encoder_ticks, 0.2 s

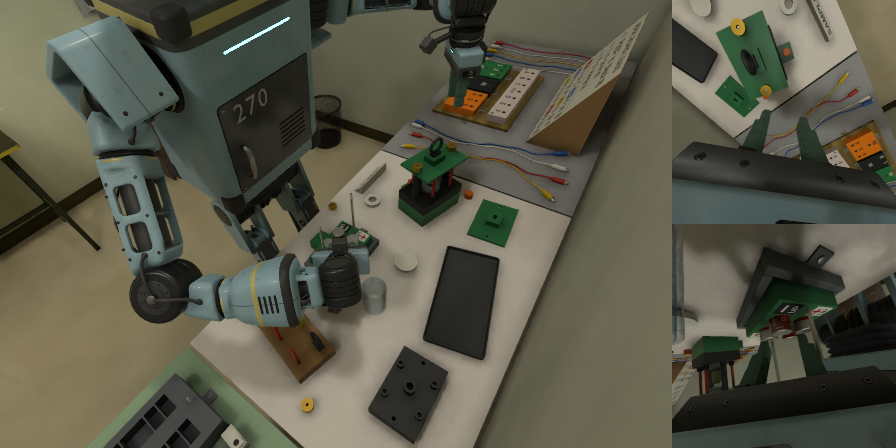R joints 37 30 -46 92 95 -91 94, 312 -86 84, -51 63 -59, -78 -62 1, 38. L joints 82 61 -65 119 88 -103 -85, 380 302 284, 1 0 -100, -64 77 0, 37. Torso joints 517. Base. Camera 648 -450 731, -45 48 -75, 80 60 -10
2472,2391,1522,3100,3134,1012,3123,38,2981,2747,1306,3397,3054,875,1082,37,517,0,0,2048

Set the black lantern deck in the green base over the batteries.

2526,2399,1520,3090,3117,979,3132,38,2980,2746,1305,3395,3054,876,1081,37,517,0,0,2048
